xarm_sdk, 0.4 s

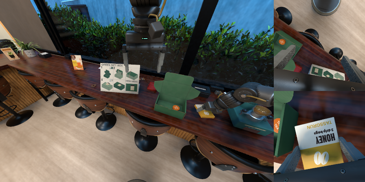R 554 -500 113, 37 3 -93, -2 -100 -4, 88. L 455 -24 497, 0 0 -100, 0 100 0, 110. Base. Head 0 40. Camera 133 -1 655, 77 0 -64, 0 -100 0
right.set_servo_cartesian([554.4, -500.3, 113.3, -177.3, -21.4, -2.2])
right.set_gripper_position(681)
left.set_servo_cartesian([454.6, -23.9, 496.7, 179.9, -0.1, -180.0])
left.set_gripper_position(850)
base.move(0.0, 0.0, 0.0)
head.move(0.0, 40.1)

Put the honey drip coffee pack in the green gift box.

right.set_servo_cartesian([590.6, -403.7, 144.8, -178.5, -23.1, -9.1])
right.set_gripper_position(661)
left.set_servo_cartesian([456.2, -23.5, 496.3, 180.0, -0.1, -180.0])
